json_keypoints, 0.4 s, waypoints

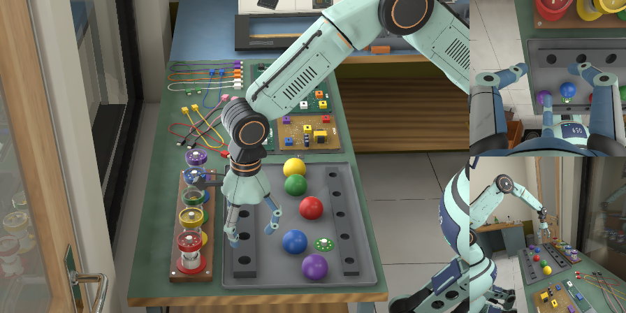R 511 157 119, 1 0 -100, -50 -86 0, 73, tips 0 -44 147, 38 22 147, -38 22 147. Base. Camera 504 1289 1061, 2 -83 -56, -100 0 -3
{"arm": {"points": [509.4, 157.8, 239.0, 534.4, 197.4, 119.3, 487.7, 117.5, 118.8], "thumb": [0.0, -44.2, 146.8], "index": [38.2, 22.2, 146.8], "middle": [-38.3, 22.4, 146.8]}, "base": [0.0, 0.0, 0.000]}

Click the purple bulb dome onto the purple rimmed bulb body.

{"arm": {"points": [374.0, 169.8, 198.9, 396.8, 210.6, 79.1, 352.7, 129.2, 78.7], "thumb": [0.0, -44.8, 147.0], "index": [38.6, 21.8, 146.8], "middle": [-38.2, 22.4, 146.9]}}
